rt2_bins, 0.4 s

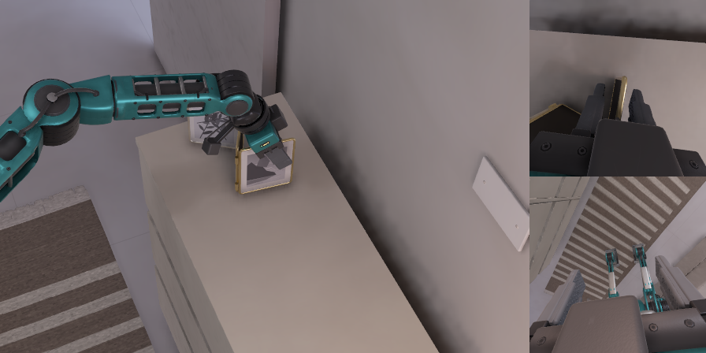R 484 1 271, 0 0 -100, 0 -100 0, 94. L 409 756 101, 33 26 -91, 62 -79 0, 34. Camera 712 -211 1373, -19 57 -80, 93 36 3

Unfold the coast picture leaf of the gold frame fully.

0 128 128 128 128 128 128 0 128 128 128 128 128 128 255
